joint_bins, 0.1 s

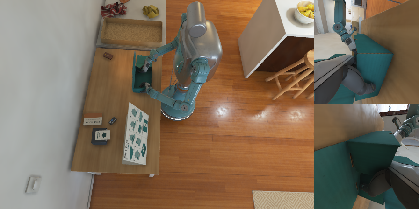R joints 0 12 -23 98 27 -33 -84, 457 -103 20, 74 -13 -67, 17 99 -1, 0, tips 16 36 123, 19 50 124, 4 47 124. L joints 18 36 -43 96 71 -31 -96, 452 111 42, 66 -16 -74, 15 98 -9, 35, tips 16 -23 125, 21 -72 125, 4 -72 125. Torso joints 373. Base. Camera 499 929 1544, -10 -40 -91, -99 12 6

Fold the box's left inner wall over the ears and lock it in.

128 128 128 128 128 128 128 0 128 128 128 128 128 128 128 128 128 128 128 128 128 128 128 128 86 128 128 128 128 128 128 128 128 128 128 128 128 128
